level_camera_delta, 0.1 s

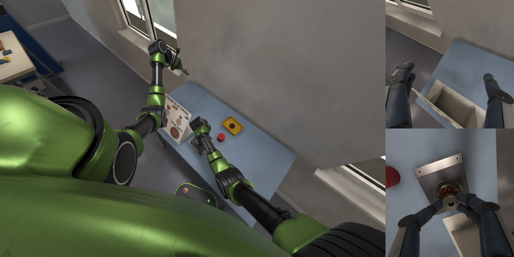R 65 866 402, -10 99 -6, -84 -12 -53, 22, tips 0 -20 144, 12 19 146, -12 19 146. L -105 568 772, 2 80 60, 92 22 -32, 126, tips 0 75 145, 12 -74 147, -12 -74 147. Camera 1823, 0 87 48, 100 0 0

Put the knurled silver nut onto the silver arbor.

R501501499499575499485t500519492i500484494m500485494 L500500500500500500500
